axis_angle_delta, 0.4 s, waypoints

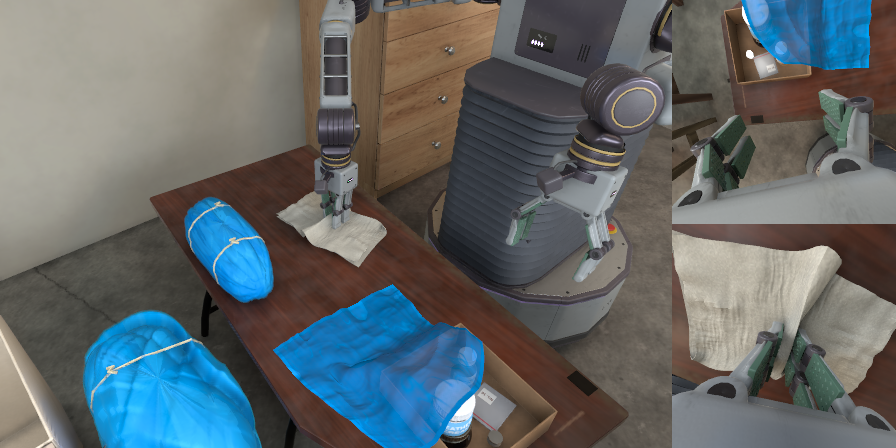R 604 -164 20, 0 1 -100, 15 -99 -1, 14. L 582 315 236, 21 1 -98, 9 -100 0, 92. Camera 1156 531 724, -48 -61 -63, -78 62 0

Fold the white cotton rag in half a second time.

right position: -0.1 0.0 -0.5; rotation: 0.32 0.51 0.80 0.1; gripper: 1.0
